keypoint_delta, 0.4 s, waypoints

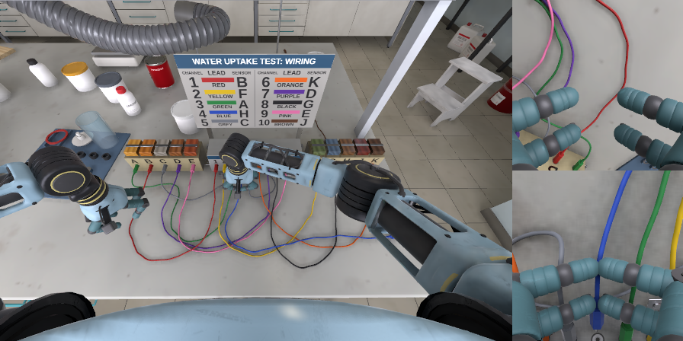R -50 621 349, 1 100 9, -100 1 -1, 0, tips 19 -6 109, 19 7 109, -19 8 109, -19 -9 109. L -336 513 195, 0 100 0, -82 0 -57, 28, tips 19 22 109, 19 -22 109, -19 -22 109, -19 22 109. Base. Head 0 56. Camera 644, 0 83 56, 100 0 0

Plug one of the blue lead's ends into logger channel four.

R501497513500501501500501500t500502499i500496498m500496497r500503497 L500500500t500500500i500500500m500500500r500500500 B500500500
